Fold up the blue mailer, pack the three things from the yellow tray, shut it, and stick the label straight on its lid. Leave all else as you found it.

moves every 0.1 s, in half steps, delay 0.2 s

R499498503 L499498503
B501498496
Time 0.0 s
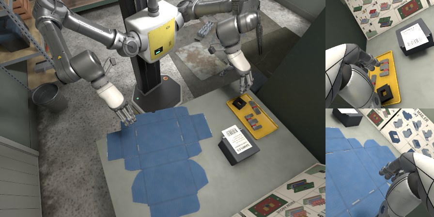C559 R448649338500600500567500426103t509490633i525612635m507613635r489613631e377587422 L568647372500600500433500574104t509510633i525388635m506387635r489387631e590610468

B504493485
B509487470
B513480455
B516474443
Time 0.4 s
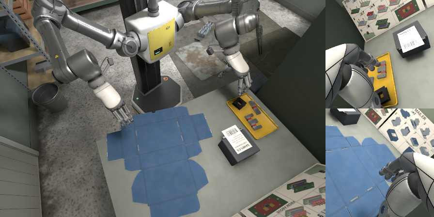C559 R441648336500600500564500423103t509490633i525612635m507613635r489613631e373587423 L562647366500600500436500577104t509510633i525388635m506387635r489387631e587610460

B518469434
R497498504 B519466427
B520465424
B520465424
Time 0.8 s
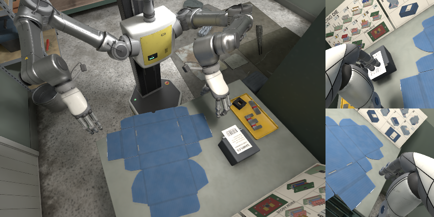C559 R400649330500600500547500412103t509490633i525612635m507613635r489613631e355587428 L525647333500600500453500588104t509510633i525388635m506387635r489387631e573610426

B519467429
B517470436
B514476447
B511482460
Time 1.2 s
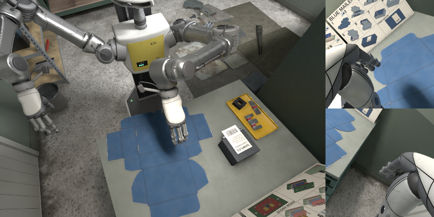C559 R366649331500600500530500405103t509490633i525612635m507613635r489613631e336587438 L488647313500600501470500595104t509510633i525388635m506387635r489387631e549610392

B507489474
hold
hold
hold
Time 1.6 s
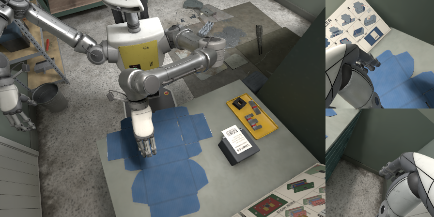C559 R350649335500600500522500403103t509490633i525612635m507613635r489613631e329587444 L471647306500600500478500597104t509510633i525388635m506387635r489387631e538610380

hold
hold
R498498501 L498498501
R502492504 L502494504
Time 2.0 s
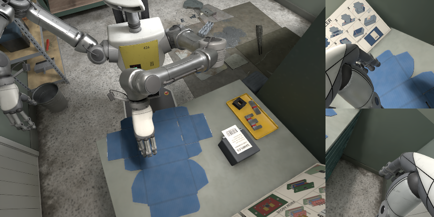C559 R350649335500600500522500403103t509490633i525612635m507613635r489613631e329587444 L471647306500600500477500597104t509510633i525388635m506387635r489387631e538610380

R505486504e500490496 L505486504e499492498
R504478503e499480494 L504478503e499482498
R501472502e496472493 L502472504e496474497
R499466503e497468495 L501468502e496470497
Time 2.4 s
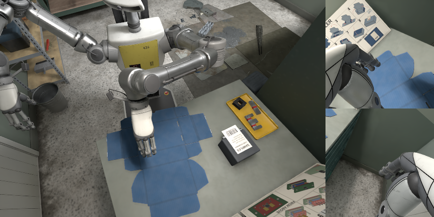C559 R351645335500600500522500403103t509490633i525612635m507613635r489613631e330585444 L472644306500600500477500597104t509510633i525388635m506387635r489387631e538607380

R502460504e497462495 L501460502e496464497
R502452504e500456496 L502452504e496458497
R502446504e500454496 L502446504e496454500
R502442504e502454495 L502442504e496452500
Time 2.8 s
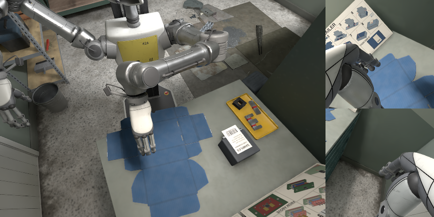C559 R351638335500600500523500403103t509490633i525612635m507613635r489613631e330577444 L472637306500600500477500597104t509510633i525388635m506387635r489387631e538600380

R502444504e500456496 L502446504e495454498
R502452504e499456494 L502454504e496458497
R501456502e499458494 L501458502e496460497
R501456502e499458494 L501456502e496460497
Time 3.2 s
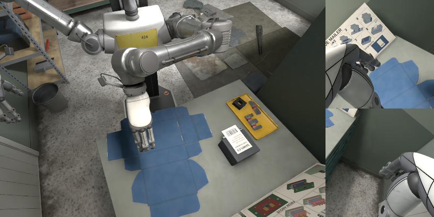C559 R351627335500600500522500403103t509490633i525612635m507613635r489613631e330568444 L472626306500600500477500597104t509510633i525388635m506387635r489387631e538590380

R502458504e499460494 L502456504e496460497
R502456504e499460494 L502456504e496460497
R502456504e499460494 L502458504e496462497
R502456504e499460494 L502458504e496462497
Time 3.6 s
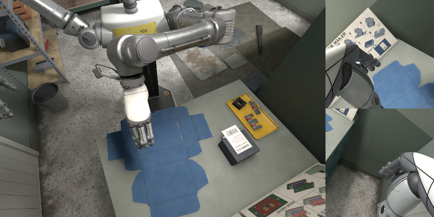C559 R351619335500600500523500403103t509490633i525612635m507613635r489613631e330559444 L472618306500600500477500597104t509510633i525388635m506387635r489387631e538581380

R502458504e497460495 L502458504e496462497
R502458504e497460495 L502458504e496462497
R502458504e499458494 L502458504e496462497
R502458504e499458494 L502458504e496462497
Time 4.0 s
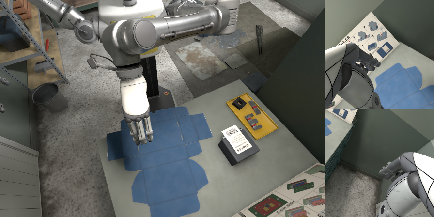C559 R351610335500600500522500403103t509490633i525612635m507613635r489613631e330551444 L472609306500600500477500597104t509510633i525388635m506387635r489387631e538572380

R502456504e498458492 L504456503e496460497
R502452504e497458495 L504452503e496458497
R502454504e499458494 L502454504e496458497
R501454502e499458494 L502456504e496460497
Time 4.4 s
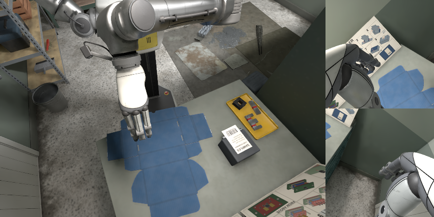C559 R351600335500600500522500403103t509490633i525612635m507613635r489613631e330542444 L472599306500600500477500597104t509510633i525388635m506387635r489387631e538564380

R502458504e498460492 L502458504e496460497
R502458504e496460493 L501458502e496460497
R502454504e499458494 L501454502e496460497
R502454504e499458494 L502456504e496460497
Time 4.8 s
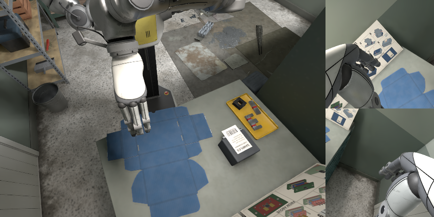C559 R351593335500600500522500403103t509490633i525612635m507613635r489613631e330533444 L472592306500600500477500597104t509510633i525388635m506387635r489387631e538555380

R502454504e499458494 L503454505e496460497
R502456504e498458492 L502456504e496460497
R502452504e499456494 L502452504e495458498
R502454504e499458494 L502454504e496458497
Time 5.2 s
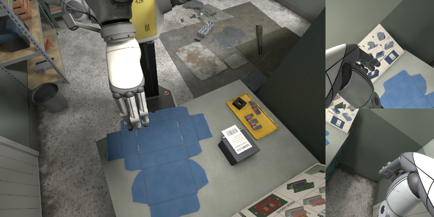C559 R351583335500600500522500403103t509490633i525612635m507613635r489613631e330524444 L472582306500600500477500597104t509510633i525388635m506387635r489387631e538546380

R502454504e499458494 L502454504e496460497
R502456504e498458492 L502458504e496462497
R502456504e498458492 L502458504e496460497
R502454504e498458492 L502456504e496458497
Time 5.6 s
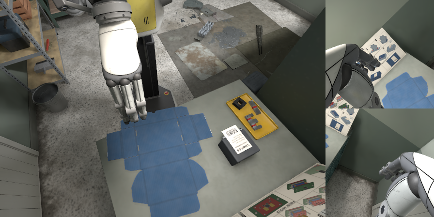C559 R351574335500600500523500403103t509490633i525612635m507613635r489613631e330515444 L472573306500600500477500597104t509510633i525388635m506387635r489387631e538537380

R502454504e499458494 L502452504e496458497
R502456504e498458492 L502454504e496460497
R502456504e498458492 L502456504e496460497
R502458504e498458492 L502460504e496460497
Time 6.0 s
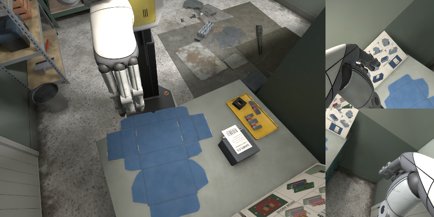C559 R351565335500600500522500403103t509490633i525612635m507613635r489613631e330506444 L472564306500600500477500597104t509510633i525388635m506387635r489387631e538528380

R502464504e496460493 L502464504e498464496
R502470504e495466491 L504472503e498470496
R502478504e496476493 L504478503e498480496
R502486504 L502486504
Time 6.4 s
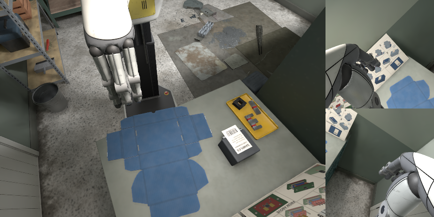C559 R351558335500600500522500403103t509490633i525612635m507613635r489613631e330498444 L472557306500600500477500597104t509510633i525388635m506387635r489387631e538520380

hold
hold
hold
hold
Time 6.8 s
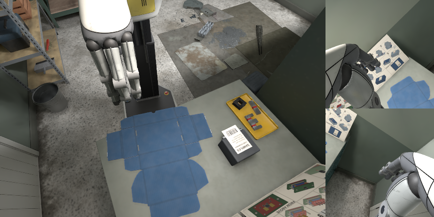C559 R351558335500600500523500403103t509490633i525612635m507613635r489613631e330496444 L471556306500600500477500597104t509510633i525388635m506387635r489387631e538519380

L500498504501500502500
L493504508501500506500
L481516510506500515500
L466528516511498526500e501526488
L450536522517496536500e501534486
L436538529520494546500e504544482
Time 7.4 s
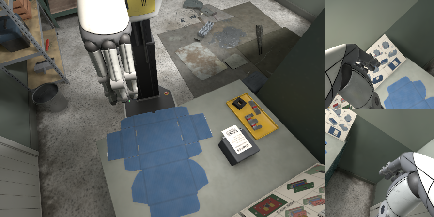C559 R351557335500600500522500403103t509490633i525612635m507613635r489613631e330496444 L468559307493600503478495597104t509510633i525388635m506387635r489387631e539522379

L424538536527492556500e508558480
L413532544535488565500e507568478
L408522549544482574500e509580479
L408506549553476583500e513590482
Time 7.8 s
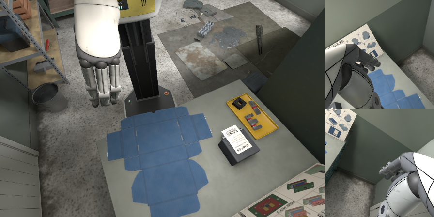C559 R351558335500600500522500403103t509490633i525612635m507613635r489613631e330496444 L450567315454587520479467592104t509510633i525388635m506387635r489387631e540532375

L415488545565470588500e515598485
L427468534578466592500e511612487
L447450519591462594500e514622492
L471434504603462595500e512624501
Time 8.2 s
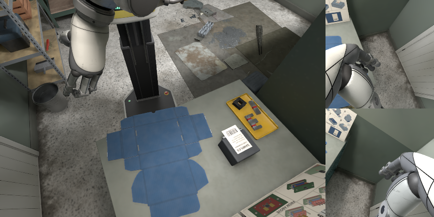C559 R351558335500600500522500403103t509490633i525612635m507613635r489613631e330496444 L432565323415542533492429570104t509510633i525388635m506387635r489387631e543550372

L496420500610470591500e507620505
L520410494612480588500e508616514
L546416480616486586500e505612518
L571432458622492585500e502616526
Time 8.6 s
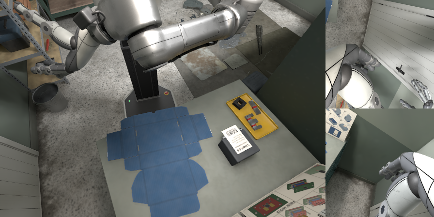C559 R351558335500600500523500403103t509490633i525612635m507613635r489613631e329496444 L426548323407464511537408509104t509510633i525388635m506387635r489387631e546573373

L592462440628498584500e499620532
L606496426633506583500e496620539
L612530420634514583500e495618546
L610564421636522582500e491614552
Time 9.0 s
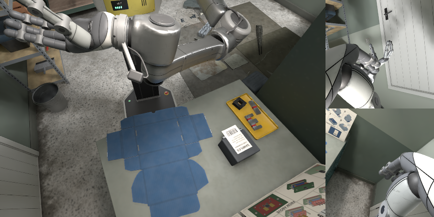C559 R351557335500600500523500403103t509490633i525612635m507613635r489613631e329496444 L442535311441433455579465449104t509510633i525388635m506387635r489387631e547595380

L602596432634528583500e488612558
L589620450630534583500e486606564
L571636471626542583500e485602569
L551640493618546582500e483594570
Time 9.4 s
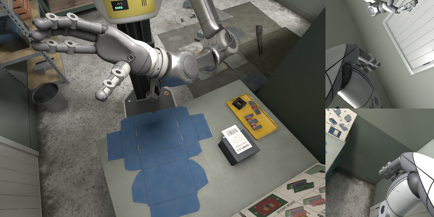C559 R351557335500600500523500403103t509490633i525612635m507613635r489613631e329496444 L466555292457479412554572456104t509510633i525388635m506387635r489387631e547616391

L535638515611548581500e483586575
L544644540594536554500e506578588
L578662565569512502500e547562609
L607676586551500459500e577546624
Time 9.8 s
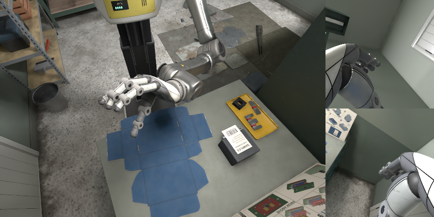C559 R351557335500600500523500403103t509490633i525612635m507613635r489613631e329496444 L472582293433512426504599512104t509510633i525388635m506387635r489387631e546634407

L614672605543498445500e584526628
L608660617542500446500e577514624
L597642623541502449500e569502617
L587626626540504452500e562492608
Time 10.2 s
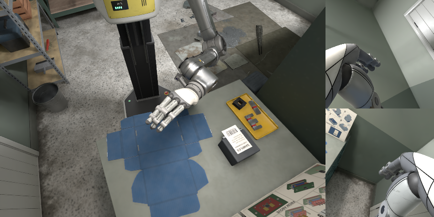C559 R351557335500600500523500403103t509490633i525612635m507613635r489613631e329496444 L496623314443557441530581550104t509510633i525388635m506387635r489387631e561642434

L579606623537506455500e555484595
L570590619535508459500e547480584
L563572609530508463500e538478572
L554556598526506468500e532478560
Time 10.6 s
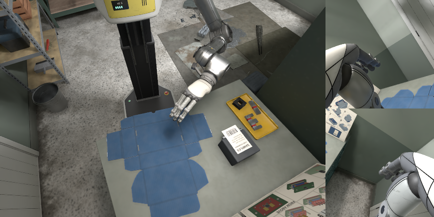C559 R351557335500600500522500403103t509490633i525612635m507613635r489613631e329496443 L511645337461583459550556566104t509510633i525388635m506387635r489387631e572640456

L546542582523506474500e525480548
L535532565518506479500e521484534
L524520546513504486500e516486521
L517510527507502492500e510490510
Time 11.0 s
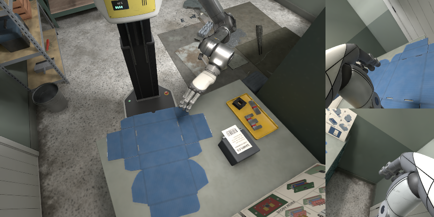C559 R351557335500600500522500403103t509490633i525612635m507613635r489613631e329496443 L522657357478594476562533571104t509510633i525388635m506387635r489387631e577637468

L508502511
L502500504501500497500
hold
L501498502
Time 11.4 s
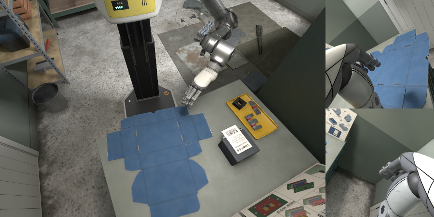C559 R351557335500600500522500403103t509490633i525612635m507613635r489613631e329496443 L525659362482597481565526572104t509510633i525388635m506387635r489387631e578636470

hold
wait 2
L502496504
hold
hold
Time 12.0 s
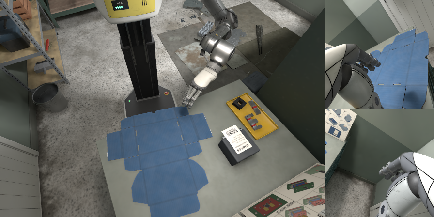C559 R351557335500600500523500403103t509490633i525612635m507613635r489613631e329496443 L525659362483597481565526572104t509510633i525388635m506387635r489387631e578636470

hold
R502498504
R506502499499496498500
R516508492496490497500e490510485
R528516481493484495500e482516475
R540524472489478492500e476524467
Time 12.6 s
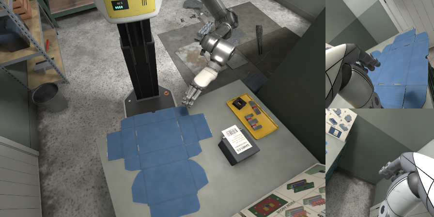C559 R352558334501600499526499403103t509490633i525612635m507613635r489613631e328497442 L525659362483597481565526572104t509510633i525388635m506387635r489387631e578635470

R551530464484472488500e466536457
R559534457481470485500e462548450
R566538454477468483500e456560442
R571540451473468483500e454572439
